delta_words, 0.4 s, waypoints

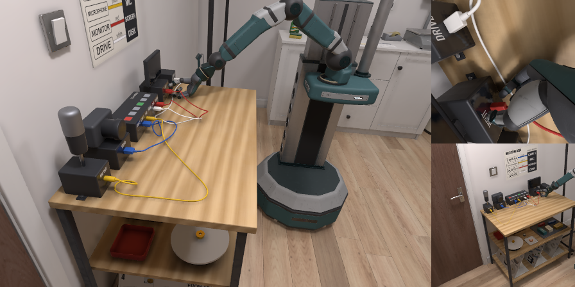R -172 484 1144, -96 9 -27, 5 99 14, 17, tips 16 26 125, 15 71 126, 6 44 78. Base. Camera 525, 3 55 83, 100 -5 0

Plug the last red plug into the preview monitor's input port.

R right 50 up 31 away 2 tipaway 11 ccw 10 tipright 2 open 2t499497500i501500499m500500499 B500500500
